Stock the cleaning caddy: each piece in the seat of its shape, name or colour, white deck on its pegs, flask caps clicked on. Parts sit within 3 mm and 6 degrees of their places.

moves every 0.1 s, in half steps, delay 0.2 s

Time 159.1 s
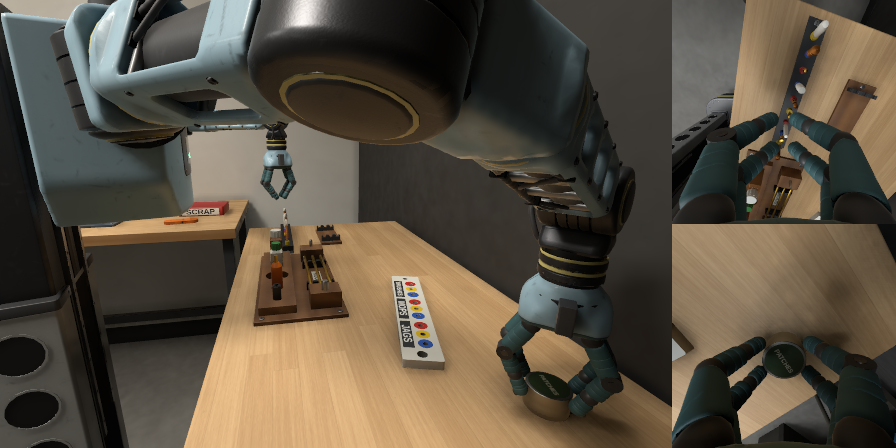C514 R563572329500600500585500447035t518475631i519526631m481526631r481474631e504489288 L457542499500600500590500543010t519513631i519487630m481487631r481513631e381487504

Ri500498500m500498500r500502500
Rt500506498i500491497m500490497r500509497
R498496500t500511496i500484494m500482494r500516494
R498484500t500513495i500480492m500479492r500520492
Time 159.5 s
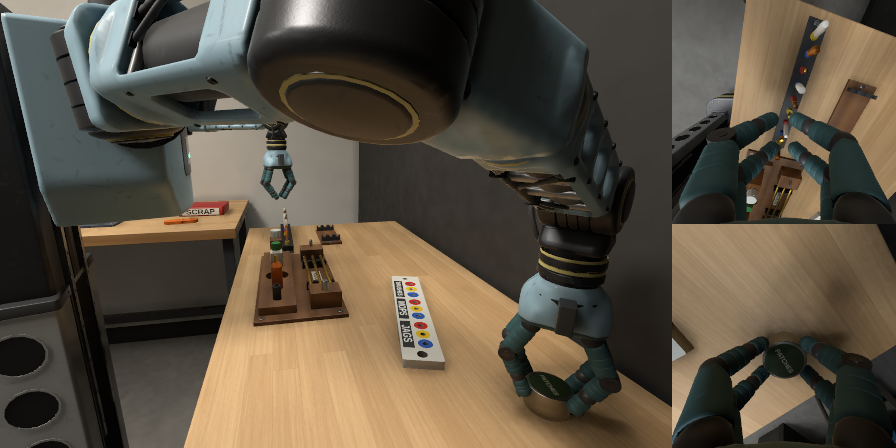C514 R563572329500600500585500447030t518478631i519523631m481524631r481477631e504489288 L457542499500600500590500543010t519513631i519487630m481487631r481513631e381487504

R498462500t500512496i500481493m500480493
R491428508
R477402519500498500500
R448404546500496500500
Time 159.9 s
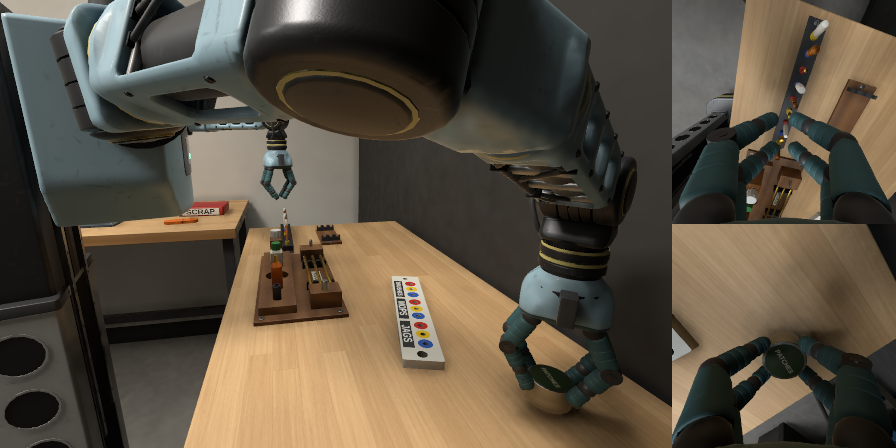C514 R562567329500600500585500447027t519479630i519522630m481523631r481478631e503488286 L457542499500600500590500543010t519513631i519487630m481487631r481513631e381487504

R418426574500494500500
R395454595500494500500
R385474605500492502500
R382484609500492502500e515486517
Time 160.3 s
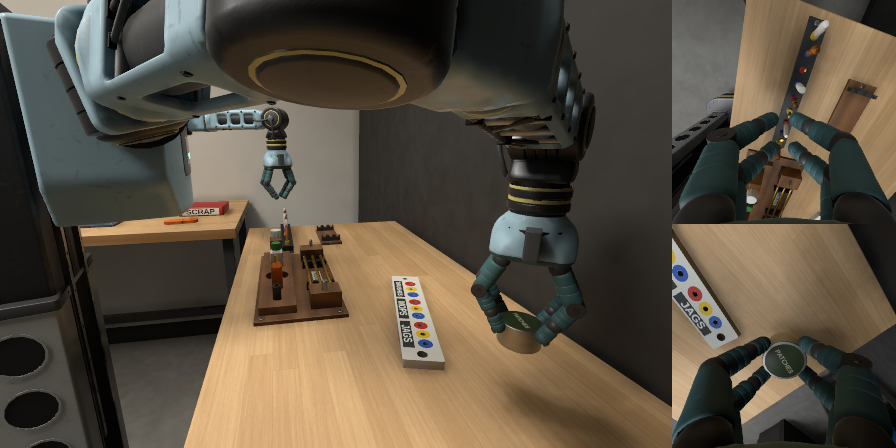C514 R551553339501600500586499449027t519479630i519522630m481523631r481478631e500486283 L457542499500600500590500543010t519513631i519487630m481487631r481513631e381487504

R380488612500492502500e529484533
R378490612500492502500e537480546
R376490610500492502500e543480559
R376492610500492502500e548474574
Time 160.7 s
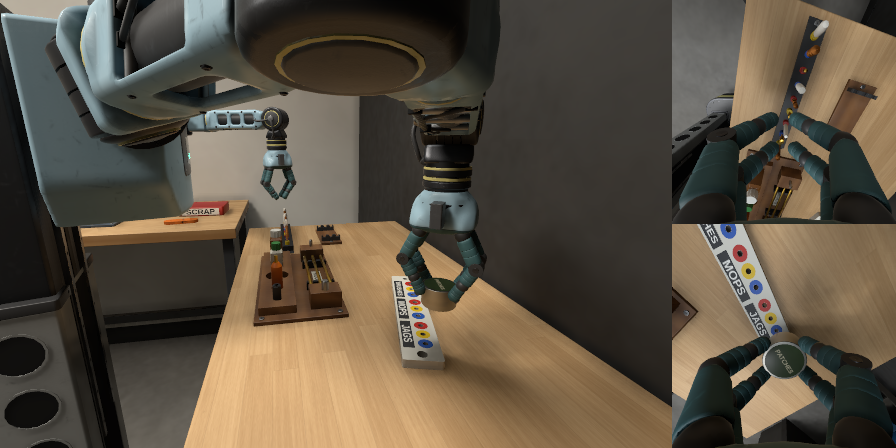C514 R532551358501600500588499453027t519479630i519522630m481523631r481478631e503484288 L457542499499600500590500543010t519513631i519487630m481487631r481513631e381487504

R378490610500492502500
R378490610502492502500
R378490610502492502500
R378492610503492504500
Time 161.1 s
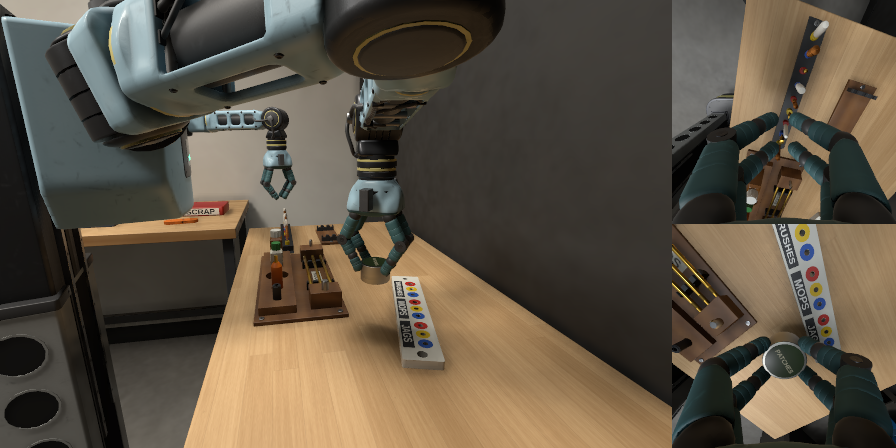C514 R511549376501600499590499457027t519479630i519522630m481523631r481478631e512479302 L457542499500600500590500543010t519513631i519487630m481487631r481513631e381488504

R376492610501492504500
R376490610500492502500
R376492610502492502500e505482660
R378502610502492502500
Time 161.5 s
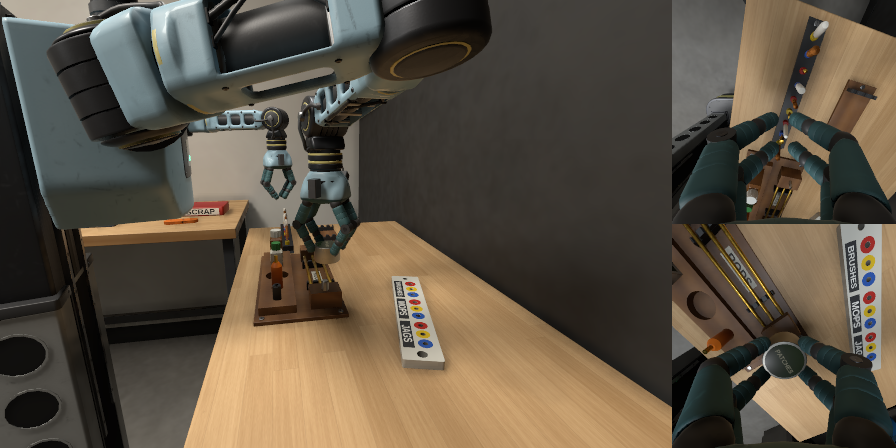C514 R489547397501600499592499462027t519479630i519522630m481523631r481478631e518476326 L457542500499600500590500543010t519513631i519487630m481487631r481513631e381488504

R383518603
R407554580502494502500
R436586552
R468590524
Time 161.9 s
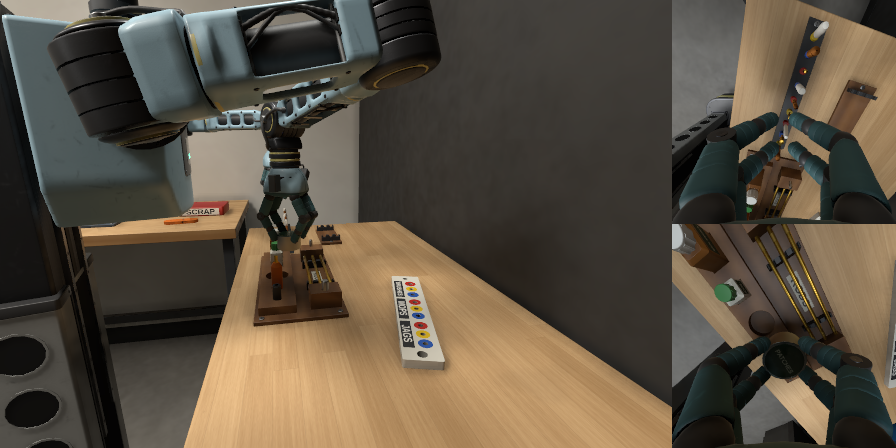C514 R472550412501600499594499465027t519479630i519522630m481523631r481478631e515476352 L457543500500600500590500543010t519513631i519487630m481487631r481513631e381487504

R485572509
R494542501
hold
R498506498
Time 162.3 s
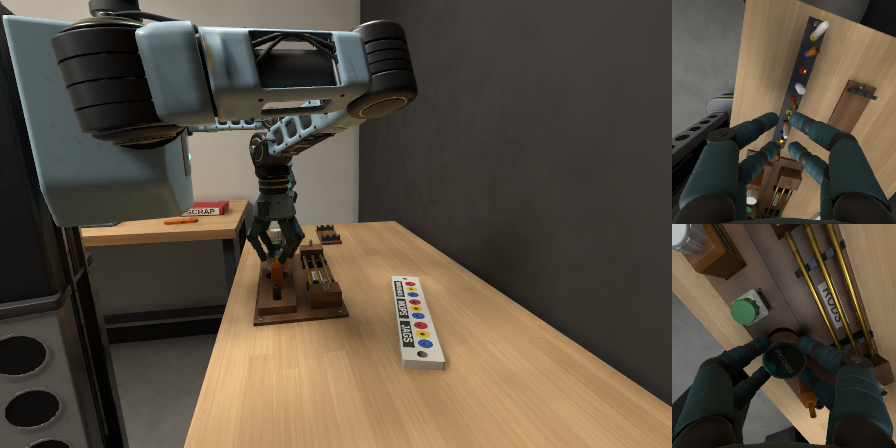C514 R469563416500600500594500466027t519479630i519522630m481523631r481478631e513483359 L457542499500600500590500543010t519513631i519487630m481487631r481513631e381487504

hold
hold
hold
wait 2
R499498494
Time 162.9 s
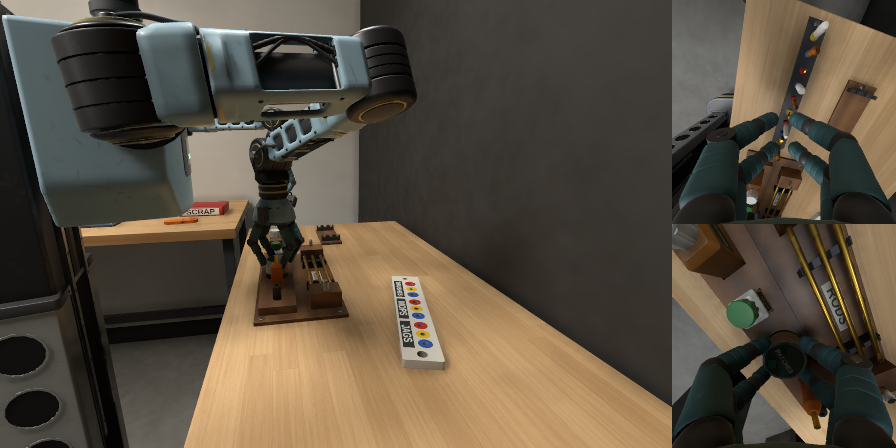C514 R468564416500600500594500466027t519479630i519522630m481523631r481478631e513483359 L457543500500600500590500543010t519513631i519487630m481487631r481513631e381488504

hold
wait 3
R497504496
R497510496
R497514496
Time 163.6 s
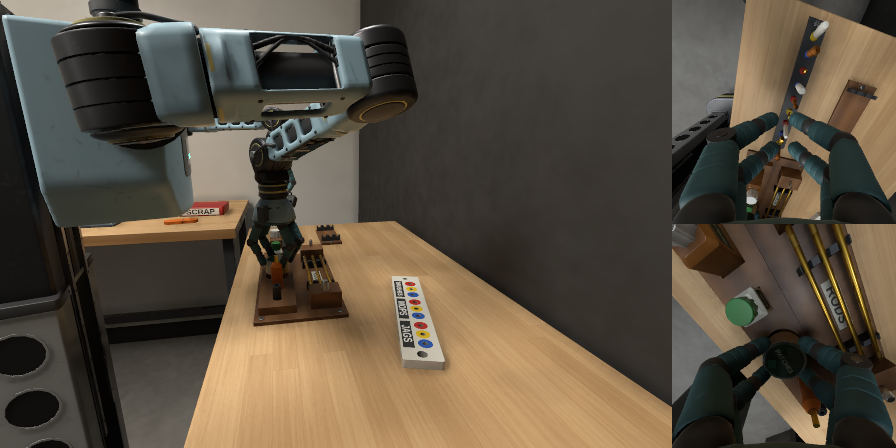C514 R468564415500600500594500466027t519479630i519522630m481523631r481478631e513483359 L457543500500600500590500543010t519513631i519487630m481487631r481513631e381488504

R498514498
R500514498
R500512498
R500508498
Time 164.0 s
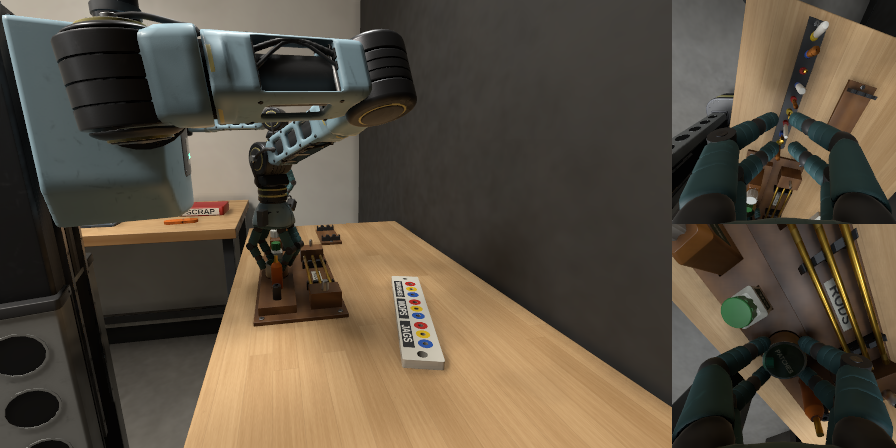C514 R468567415500600500594500466027t519479630i519522630m481523631r481478631e513485359 L457543500500600500590500543010t519513631i519487630m481487631r481513631e381488504

R500504498
hold
hold
hold
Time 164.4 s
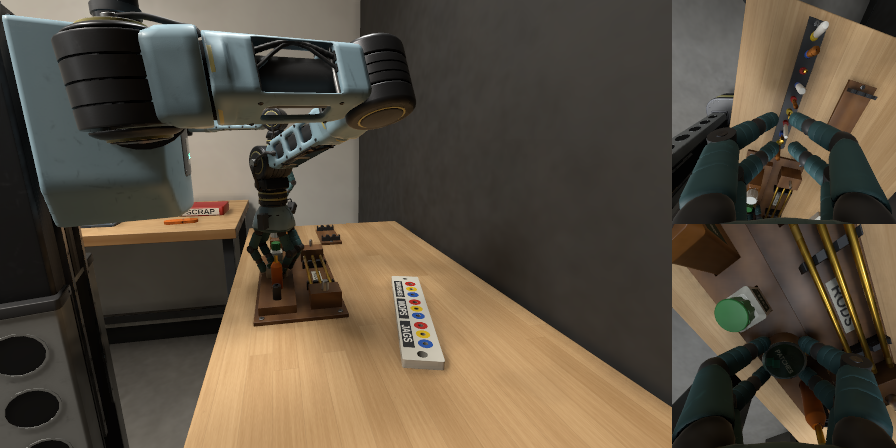C514 R468568415500600500594500466027t519479630i519522630m481523631r481478631e513485360 L457543500500600500590500543010t519513631i519487630m481487631r481513631e381488504

R499508496t500505498i500490497m500490497r500509497
R499514496t500499500i500499500m500499500r500499500
R498514498t500498500i500502500m500502500r500498500
R498506498t500497500i500504500m500504500r500497500
R500488498t500490500i500511500m500511500r500490500
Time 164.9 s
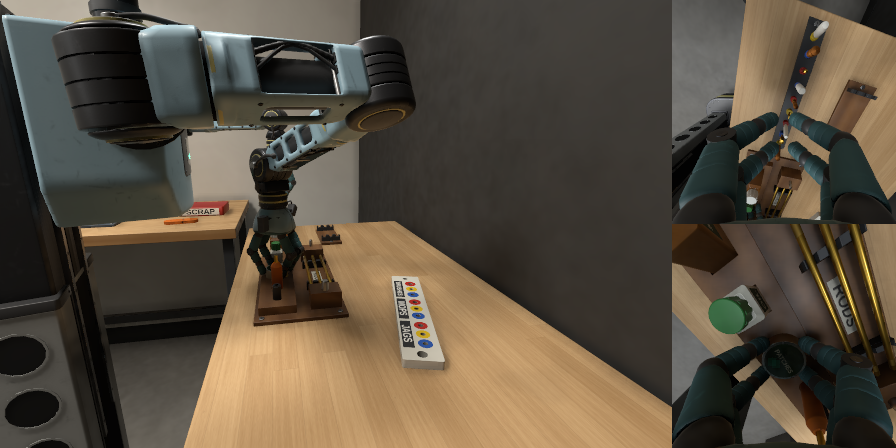C514 R468570415500600500594500466031t519477630i519523631m481524631r481476631e513486360 L457543500500600500590500543010t519513631i519487630m481487631r481513631e381488504

R501464496t500474500i500525499m500525499r500475499
R511430492500498500500t500473501i500527500m500526500r500473500
R525406483t500481500i500520500m500519500r500480500
R562412464500494500500i500510500m500509500
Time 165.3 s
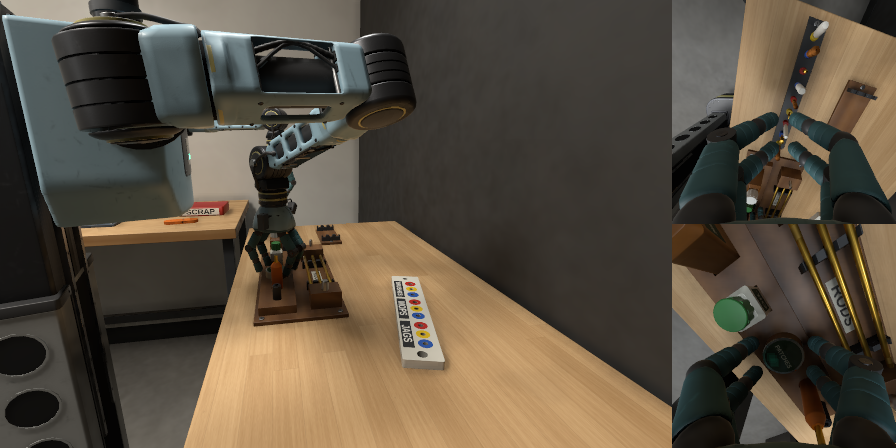C514 R469565415500600500594500466071t519456631i519542631m481543631r481457631e513484358 L457543500500600500590500543010t519513631i519487630m481487631r481513631e381488504

R600436445500490500500i500503500r500497500
R625466430500486500500
R638484423500486500500e514492369
R642496423498486500500e506500377
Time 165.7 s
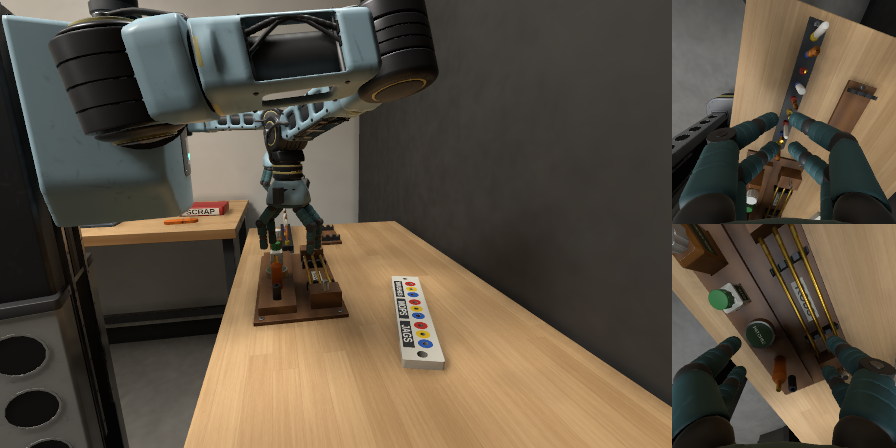C514 R483553408500600501596500471088t519448631i519552631m481552631r481448631e517478342 L457543500500600500590500543010t519513631i519487630m481487631r481513631e381488504

R642498423498486500500e497502385
R642500423498484498500e491508398
R644502420500484498500e487512409
R644510420500484498500e486516423
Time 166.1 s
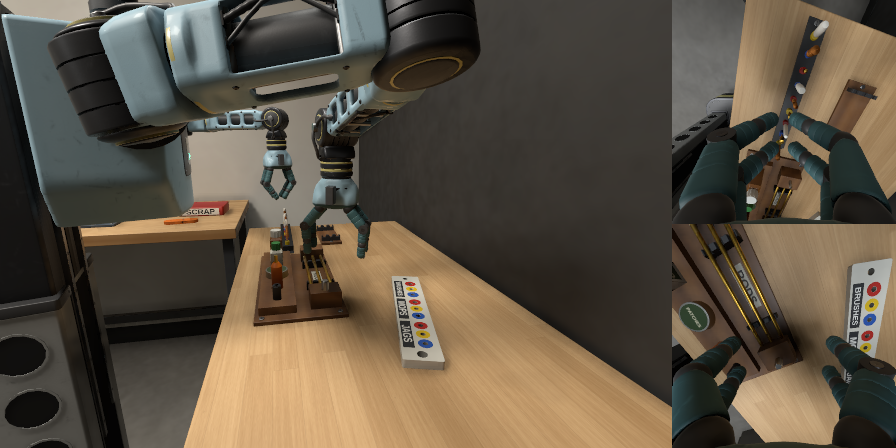C514 R507552396499600501598501479088t519448631i519552631m481552631r481448631e518478322 L457543500500600500590500543010t519513631i519487630m481487631r481513631e381488504

R636524424500486498500e487518443
R608558437500490498500
R575584456
R540588474497496496500
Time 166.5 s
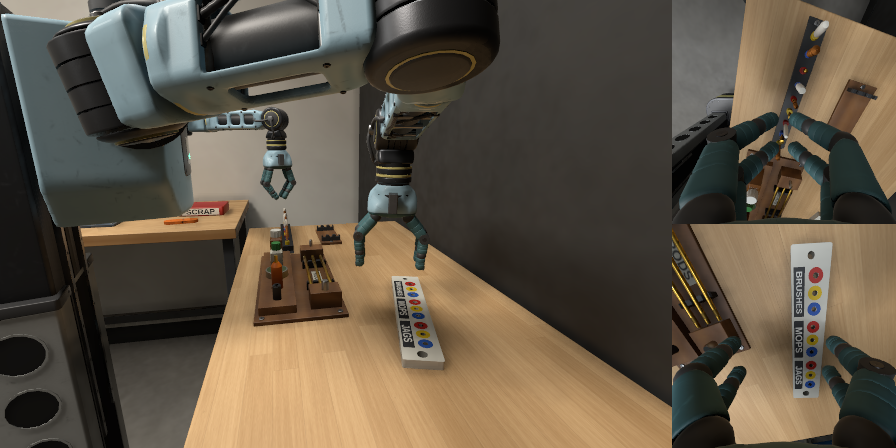C514 R529556384499600501599501487088t519448631i519552631m481552631r481448631e516482311 L457542499500600500590500543010t519513631i519487630m481487631r481513631e381488504

R518572487
R505544495
hold
hold
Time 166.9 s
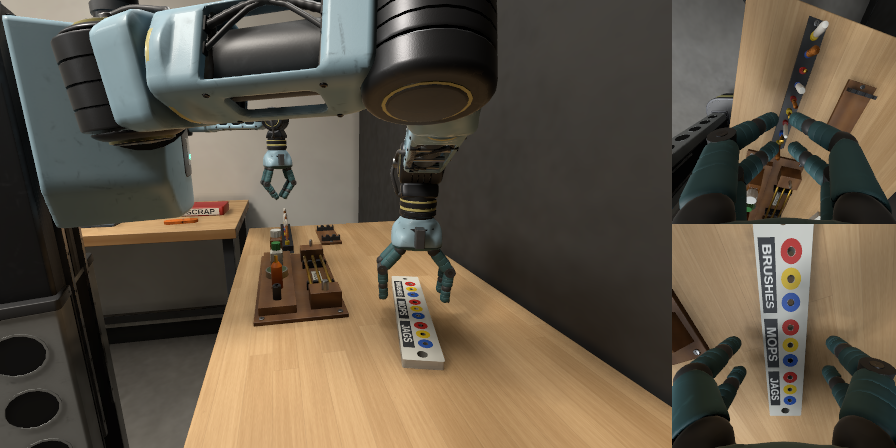C514 R535569381500600500599500489088t519448631i519552631m481552631r481448631e516487312 L457542500500600500590500543010t519513631i519487630m481487631r481513631e381488504

hold
hold
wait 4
R498510500t500506500i500495500m500495500r500505500
R498522500502500502500
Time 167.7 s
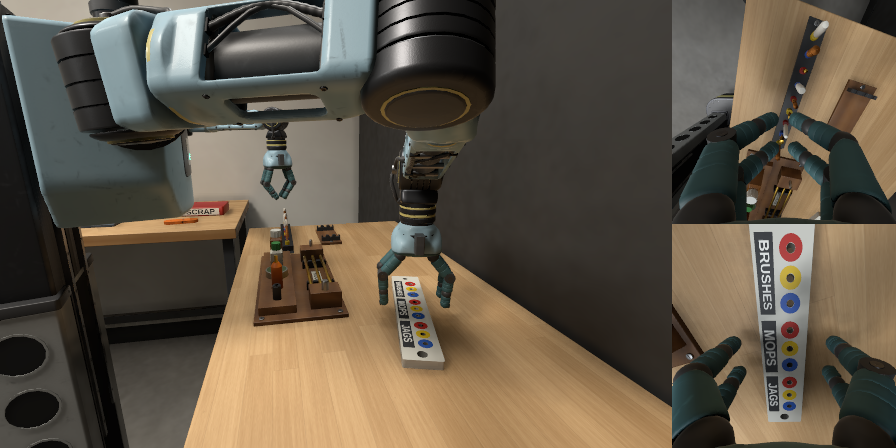C514 R535569381500600500599500489088t519448631i519552631m481552631r481448631e517487312 L457542499500600500590500543010t519513631i519487630m481487631r481513631e381488504

R498530500t500506500i500495500m500495500r500505500
R500532498t500506500i500495500m500495500r500505500
R500524498t500506500i500495500m500495500r500505500
R500516498t500506500i500495500m500495500r500505500
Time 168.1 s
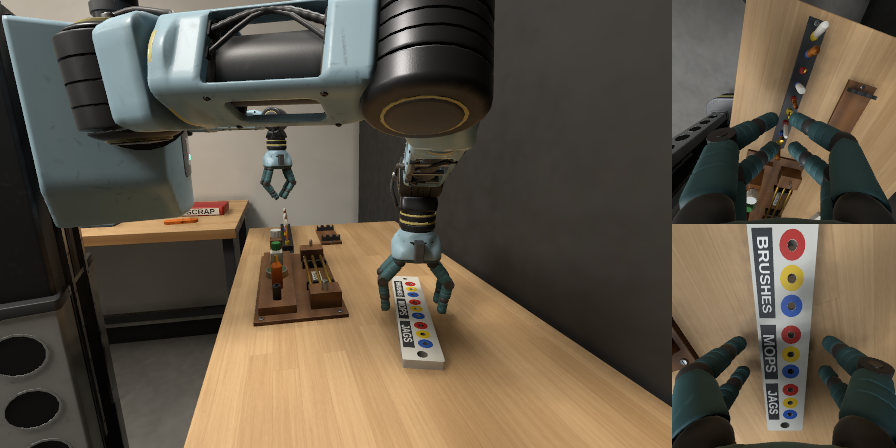C514 R535573382499600500599501489076t519455631i519547631m481547631r481453631e517489313 L457542500500600500590500543010t519513631i519487630m481487631r481513631e381488504

R498508498t500506500i500495500m500495500r500505500
Rt500506500i500495500m500495500r500505500
Rt500505500i500495500m500495500r500505500
Rt500505500i500495500m500495500r500505500
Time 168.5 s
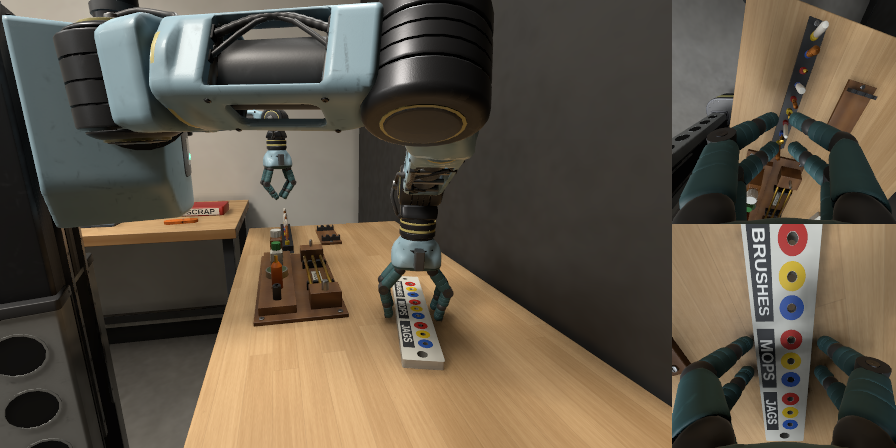C514 R535576382499600501599501489061t519463631i519541631m481541631r481459631e517490313 L457542499500600500590500543010t519513631i519487630m481487631r481513631e381488504

Rt500501500i500495500m500495500r500505500
Rt500499500i500495500m500495500r500505500
Ri500499500m500495500r500505500
Ri500501500m500501500r500505500
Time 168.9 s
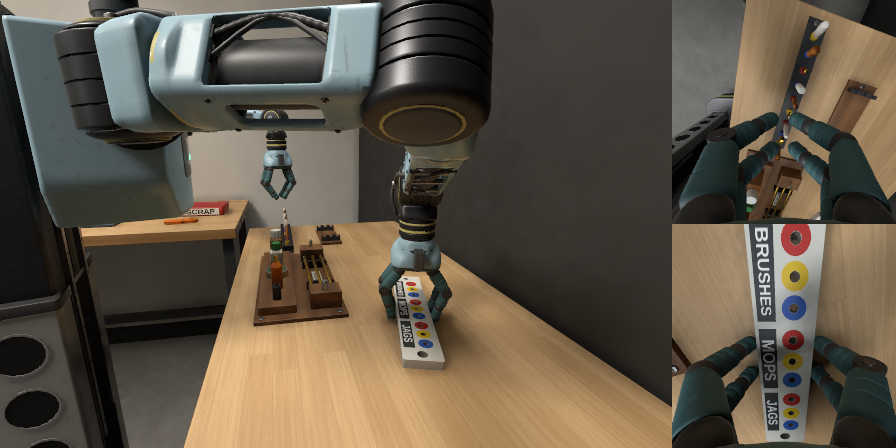C514 R535576382500600501599501489055t519465631i519536631m481536631r481465631e517490313 L457542499500600500590500543010t519513631i519487630m481487631r481513631e381488504

Rt500505500i500493499m500493499r500507499
Rt500513499i500481497m500481497r500518497
Rt500520496i500470492m500470492r500529492
R500496498t500520495i500469491m500469491r500531491
R500482498
R498460498i500470492
R489424506500498500500
R475398519500496500500e498458500
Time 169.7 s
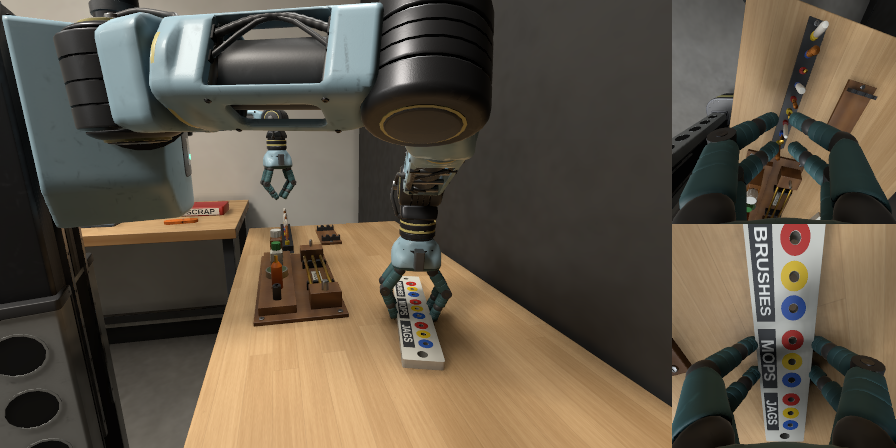C514 R535573382500600501599500489052t519467631i519535631m481535631r481467631e517489313 L457543500500600500590500543010t519513631i519487630m481487631r481513631e381488504

R446402547500490500500e504458522
R414428575500484500500e510462555
R390460596500480500500
R379482606500478500500
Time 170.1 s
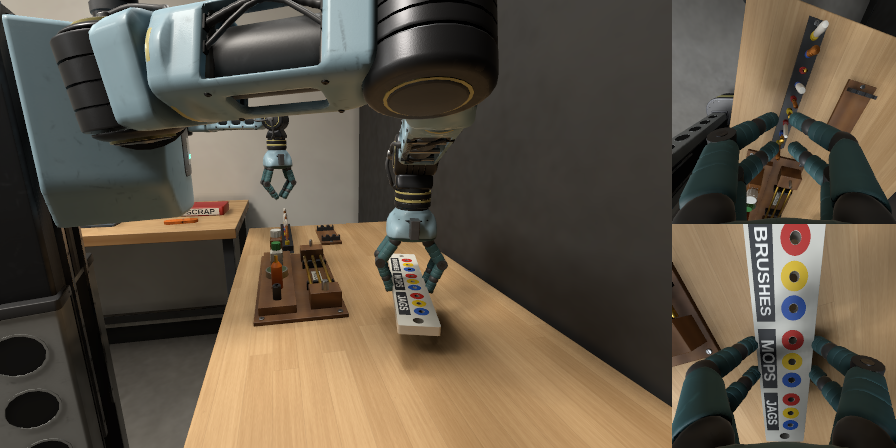C514 R530560386500600501600500492052t519467631i519535631m481535631r481467631e517482315 L457542499500600500590500543010t519513631i519487630m481487631r481513631e381487504

R376492608500478500500
R376498608500478500500
R379502604500478502500
R389504594502480502500
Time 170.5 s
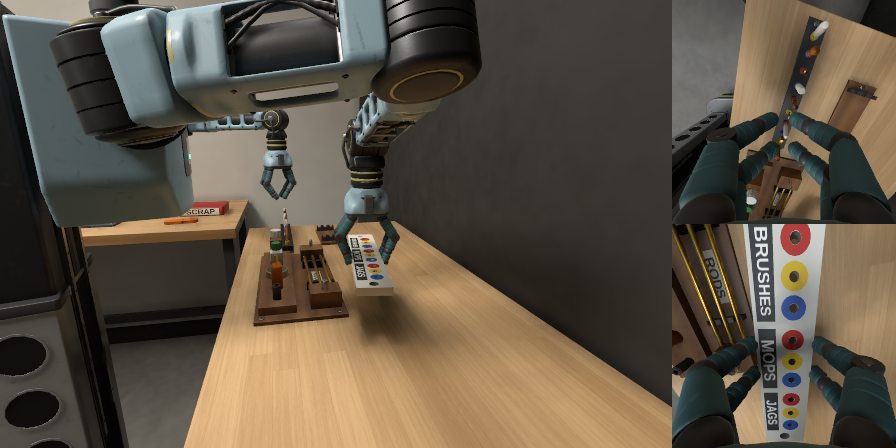C514 R507557406500600500600500506052t519467631i519535631m481535631r481467631e519481333 L457543500500600500590500543010t519513631i519487630m481487631r481513631e381488504

R414512573502484502500
R442516547
R468514524502494500500
hold
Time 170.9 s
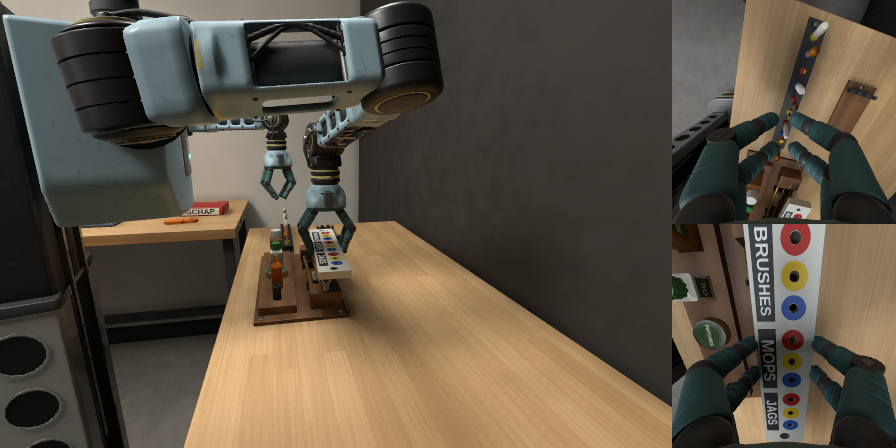C514 R493558419500600500599500516052t519467631i519535631m481535631r481467631e516483350 L457543500500600500590500543010t519513631i519487630m481487631r481513631e381487504

hold
hold
hold
R500504498500500502500
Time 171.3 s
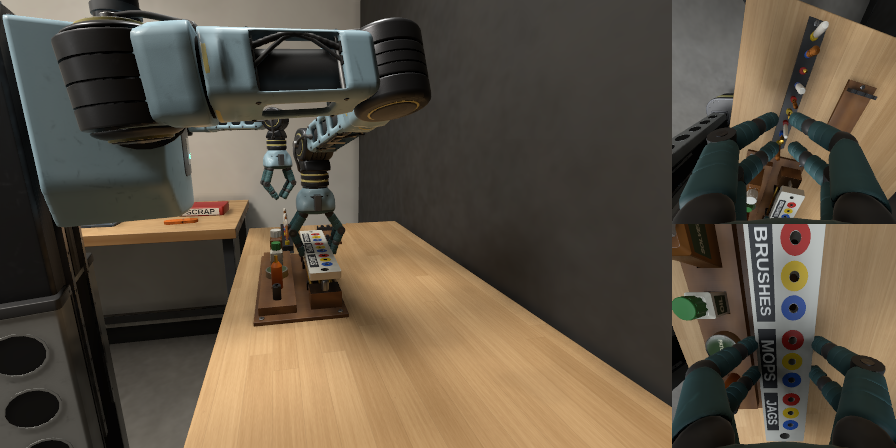C514 R490559421500600500598500518052t519467631i519535631m481535631r481467631e516484352 L457543500500600500590500543010t519513631i519487630m481487631r481513631e381487504

R498510498500498502500e499502504
R498516498
R498518498
R500520498
R499522496
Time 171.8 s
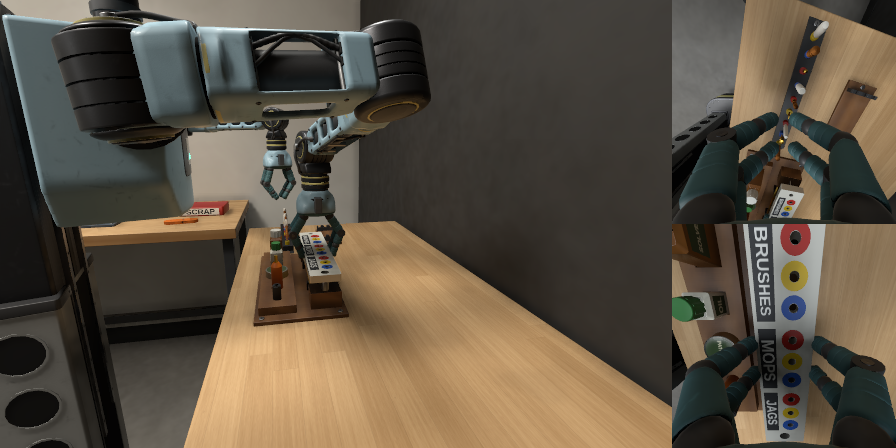C514 R490562421499600500598501518052t519467631i519535631m481535631r481467631e516484353 L457543500500600500590500543010t519513631i519487630m481487631r481513631e381488504

R499516496
hold
hold
R498498498
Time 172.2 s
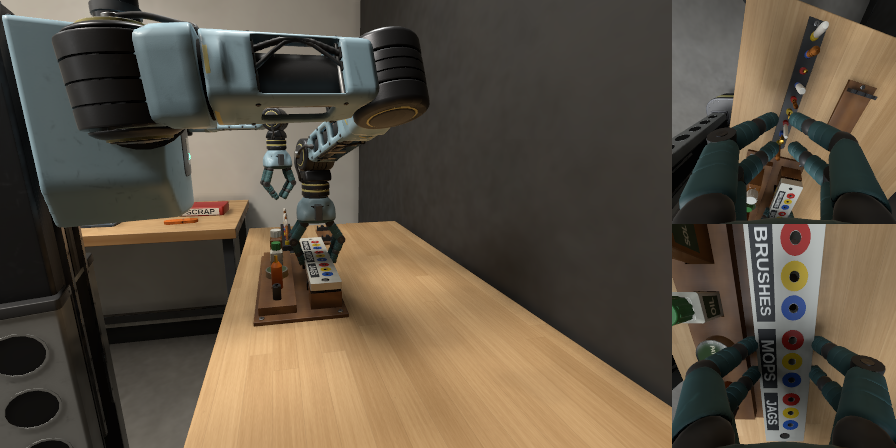C514 R490565421499600500598501518052t519467631i519535631m481535631r481467631e516486353 L457543500500600500590500543010t519513631i519487630m481487631r481513631e381488504

hold
hold
R500502498t500510498i500484497m500484497r500516497 L502496487500502500500t500509500i500491500m500491500r500509500
R500504498t500501500i500501500m500501500r500501500 L505496475500506500500
Rt500498500i500502500m500502500r500498500 L515506448500514500500r500508500
